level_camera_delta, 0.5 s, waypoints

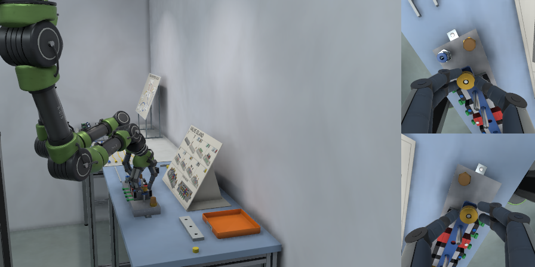R -224 560 1623, 0 100 -1, -71 -1 -71, 32, tips 0 -25 145, 12 24 146, -12 25 147. L -287 561 1834, -1 100 0, 98 1 -22, 19, tips 0 17 143, 12 -18 146, -12 -21 146. Base. Camera 1453, 0 21 98, 100 0 0

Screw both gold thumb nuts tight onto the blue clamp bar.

R501499501502475500501t500499500i500502500m500499500 L501499501500566499485t500481491i500517494m500516495 B500501500
